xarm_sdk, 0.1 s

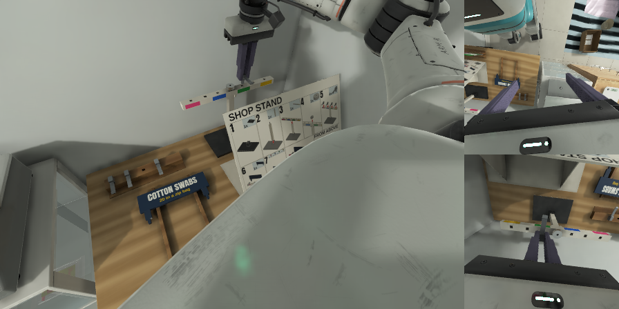R 521 -513 261, 17 -5 -98, 32 95 0, 13. L 329 174 462, 0 0 -100, 0 100 0, 128. Base. Head -46 50. Camera 124 -55 574, 45 -46 -76, -72 -70 0
right.set_servo_cartesian([521.2, -512.8, 261.1, 179.9, 10.0, 161.5])
right.set_gripper_position(85)
left.set_servo_cartesian([328.9, 174.4, 461.9, -180.0, 0.0, -180.0])
left.set_gripper_position(850)
base.move(0.0, 0.0, 0.0)
head.move(-45.7, 49.7)

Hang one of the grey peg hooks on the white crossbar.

right.set_servo_cartesian([522.0, -512.9, 260.1, 179.9, 10.0, 162.6])
right.set_gripper_position(0)
left.set_servo_cartesian([329.1, 174.2, 461.9, -180.0, 0.0, -180.0])
